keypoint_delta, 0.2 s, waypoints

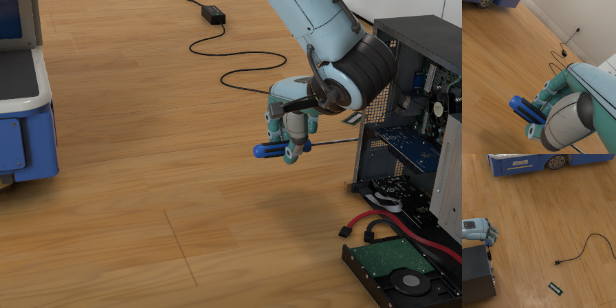R 101 479 920, -1 97 26, -35 -25 90, 18, tips 19 38 148, 26 75 149, 5 73 149, -15 73 144, -33 70 130. Camera 573, 1 47 88, 100 -3 0

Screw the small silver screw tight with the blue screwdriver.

R498497504498498502508508476t498519494i499488496m500493497r500499500
